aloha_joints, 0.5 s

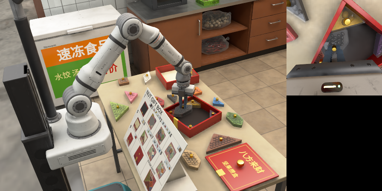R joints -4 40 102 -7 42 -41, 589 16 53, -7 -8 -99, 77 -64 0, 13. Torso joints 494. Base. Camera 42 -1162 983, 23 81 -55, 94 -33 -9
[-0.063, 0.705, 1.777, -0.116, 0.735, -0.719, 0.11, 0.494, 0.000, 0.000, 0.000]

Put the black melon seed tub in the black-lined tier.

[-0.065, 0.713, 1.775, -0.120, 0.730, -0.716, 0.25, 0.494, 0.000, 0.000, 0.000]
